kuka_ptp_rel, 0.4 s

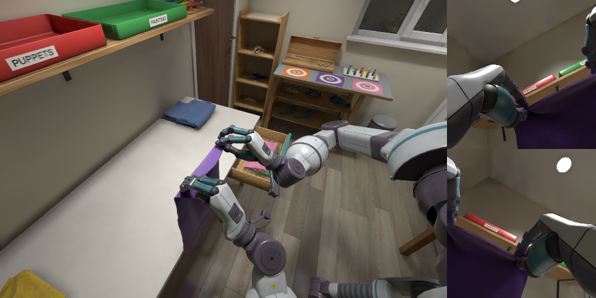R joints 57 54 -58 140 -58 -65 92, 637 -128 1190, 98 12 -16, 16 -1 99, 0, tips 18 50 151, 32 65 154, 5 68 154. L joints 36 27 -33 138 -54 -44 65, 640 71 1193, 98 -11 -16, -16 0 -99, 0, tips 22 -47 153, 31 -67 155, 6 -61 152. Torso joints 479. Base. Camera 434 352 1649, 28 -68 -68, -91 -41 4

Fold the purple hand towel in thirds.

R: PTP_REL {A1 -1.83, A2 -0.28, A3 -0.40, A4 -1.16, A5 -3.99, A6 0.27, A7 2.26}
L: PTP_REL {A1 -2.28, A2 -0.54, A3 0.55, A4 -0.89, A5 -3.85, A6 2.36, A7 2.64}
